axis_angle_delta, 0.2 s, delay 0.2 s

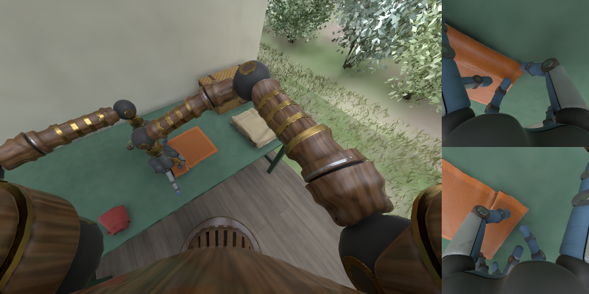R 440 252 847, 5 -11 -99, -39 91 -12, 37, tips 0 -28 179, 146 0 158, 0 28 179, -145 0 159. L 590 369 848, 5 -13 -99, -38 91 -14, 36, tips 0 28 179, 146 0 157, 0 -28 179, -146 0 158. Base. Head 0 56. Camera 107 6 1553, 55 0 -83, 1 -100 0

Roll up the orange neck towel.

right position: 0.0 0.0 -2.5; rotation: 1.00 0.03 -0.04 0.1; index: 0.0 0.0 0.0; middle: 0.0 0.0 0.0; ring: -0.2 0.0 -0.1
left position: 0.0 0.0 -2.6; rotation: -0.28 -0.86 0.42 0.2; gripper: 3.6; thumb: 0.0 -0.1 0.0; index: 0.0 0.0 0.1; middle: 0.0 0.0 0.0; ring: -0.1 0.0 0.0
base: 0.0 0.0 0.0
